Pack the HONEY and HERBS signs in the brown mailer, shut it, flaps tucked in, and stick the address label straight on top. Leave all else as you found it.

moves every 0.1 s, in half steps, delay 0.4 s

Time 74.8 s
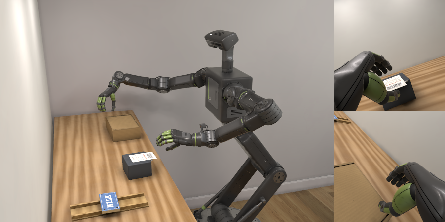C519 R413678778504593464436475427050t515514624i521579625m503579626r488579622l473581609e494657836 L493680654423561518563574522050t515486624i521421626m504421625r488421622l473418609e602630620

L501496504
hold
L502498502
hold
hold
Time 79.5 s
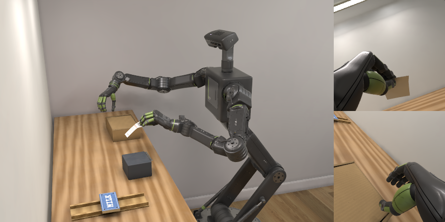C519 R413678779504593464436475427046t515516624i521577625m504577626r488578622l473581609e494658837 L467666692408536512538592512000t515460624i521451625m504448625r488450621l473451609e570677631

L467498593498500502500e438524581
L467498593e440518583
L467500591500502502500e447512583
L467498591e451508584
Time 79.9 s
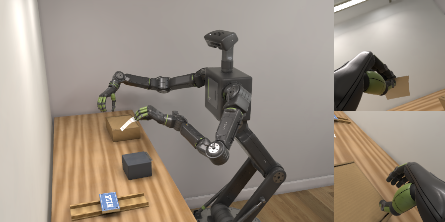C519 R413678779504593464436475427046t515516624i521577625m504577626r488578622l473581609e494658837 L458667713407535513536592512000t515460624i521451625m504448625r488450621l473451609e553688647

R503496497 L467498593500502502500e454502588
L467498591498500502500e458496589
L468500589498500502500e464490586
L470498586e467482581
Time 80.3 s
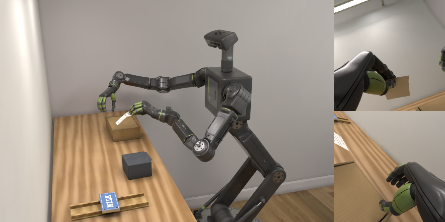C519 R413678779504593464436475427046t515516624i521577625m504577626r488578622l473581609e494657837 L450667734407534513535593511000t515460624i521451625m504448625r488450621l473451609e540692665

L477498571500502502500e464472561
L484498551e467466536
L491498526e476472520
L498498509
